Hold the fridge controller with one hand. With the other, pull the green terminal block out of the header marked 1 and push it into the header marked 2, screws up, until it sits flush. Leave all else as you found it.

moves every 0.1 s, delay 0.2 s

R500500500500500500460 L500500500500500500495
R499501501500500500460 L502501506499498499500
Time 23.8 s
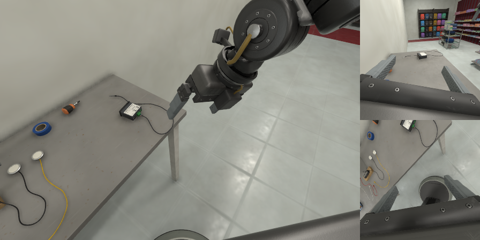C550 R512574316459590516584531544110e599497317 L377599306566507575571527435110e357583191

R498502503501499500460 L506503515497494499500
R497503505502498500460 L510505525494490498500
R496504507502498500460 L512506533492486497500
R495504508502498500500 L514507539491484497500
R494505509502498500500 L516508543490483496500
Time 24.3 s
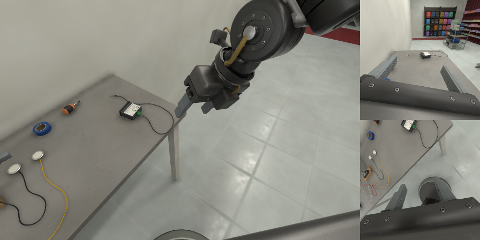C550 R511575317459590517584530546059e598498318 L379600313559510580577521440105e357585193

R493505509502498500500 L517508544490482496500
R493506510503497500500 L517508544490482496500
R492506511503497500500 L516509543490482496500
R492507511503497500500 L517508543490482496500
R491507512503497500500 L518508543489482496500
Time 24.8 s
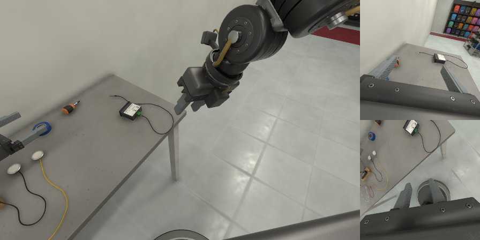C550 R507578322458589519581527551040e594501322 L387605337532522592594506466105e356594211

R491508513504496500500 L519507543489482496500
R490508514504496500500 L520507544489483496500
R490509514504496500500 L520507544490483496500e529520568
R490509513504496500500 L520507544490483496500e533515569
R490508513504496500500 L522506543489483495500e537508571
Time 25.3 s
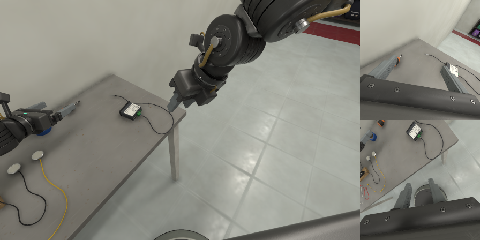C550 R502582329457588521578524558040e589505326 L396609360505538592600494497105e366607242

R490508513504497500500 L522505542489483495500
R490508514504497500500 L523504541489483496500
R490509513504496500500 L524505540489483496500
R490508513504496500500e491506505 L525504538488484495500
R490509513504496500500 L525504534488484494500
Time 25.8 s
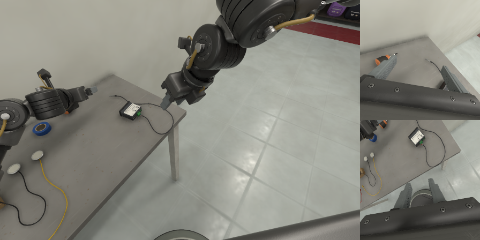C550 R497586335456587524574520564040e585508329 L406612380485553584596488525105e381608270

R489508513504496500500 L525503530488485493500
R489508513504496500500 L525505523487486492500
R489508513504496500500 L525505517486487491500
R490509513504496500500 L524506510486487490500
R490509512504497500500 L521507505487488490500
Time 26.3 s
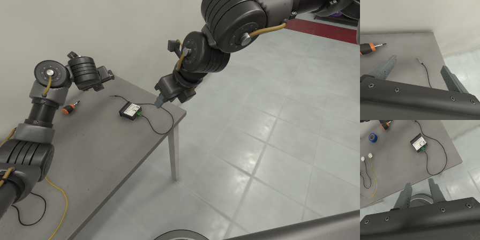C550 R490591343454585527569515571040e580514332 L419614396473574562583485554105e412598300

R490509512504497500500 L519508499487489489500
R489508512504496500500 L518508495486491488500
R489509513504496500500 L517509492486491488500
R490508512504496500500 L516509490487491488500e520489507
R491508511503497500500 L515509488487491487500
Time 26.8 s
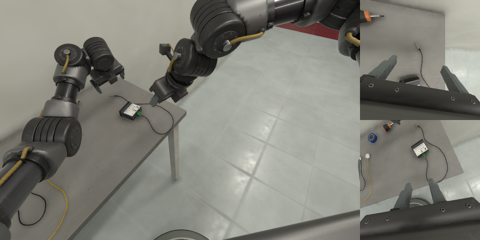C550 R486595348453583529565510576040e577518334 L428617397479589540570485570105e426590308

R491507510503497500500 L513509488487492487500
R491507509503497500500 L513509487486492487500
R492506509503498500500 L513510486486492487500
R494505508503498500500 L513510486486493487500
R495505507502498500500 L512509486487493488500
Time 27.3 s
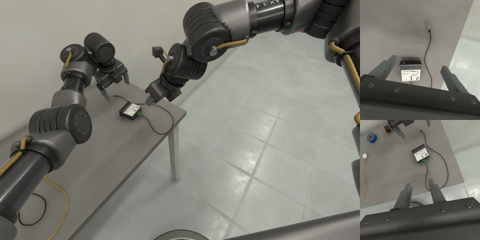C550 R481599354451582531560506580040e573522336 L435622391497599516555488583105e433583311

R495505506502498500500 L511508487487493488500
R495504505502498500500 L510508488488494488500
R495503505e495499500 L508507490490495490500
R496502504501499500500e495500500 L507505492492496492500
R498501503501499500500e497500500 L504503494495497495500
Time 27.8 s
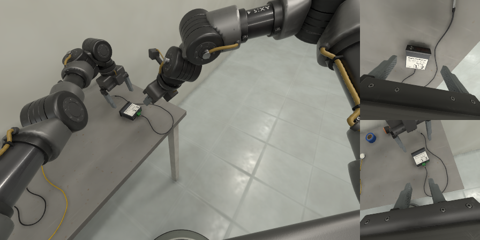C550 R478602357450581532557503582040e570525337 L442628384520598493542498591105e431575313

Re499501500
R500500500
hold
hold
L501507500
L503515499
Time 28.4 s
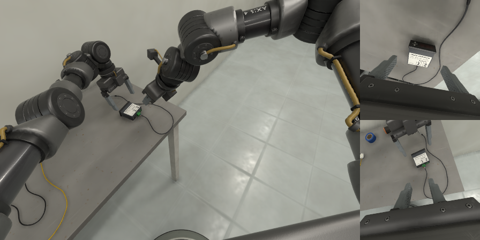C550 R477602358450580532557502582040e570525337 L443628382525596490540500592105e431574313

L505522498499500500500
L506525498
L506525497
L505522497
L504517498
